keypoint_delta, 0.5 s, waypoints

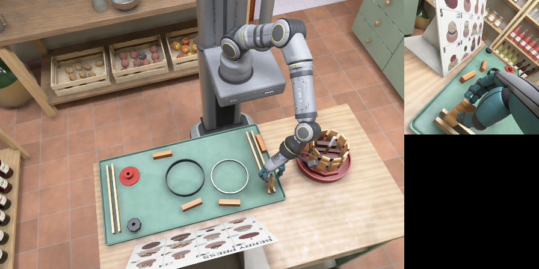R 187 1024 440, 4 99 -17, -97 0 -25, 26, tips 12 20 104, 20 59 106, 5 58 105. Base. Camera 1128, -5 85 52, 100 5 0

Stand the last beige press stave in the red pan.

R500503500493500498510501502t500505501i499497500m498496500 B500500500
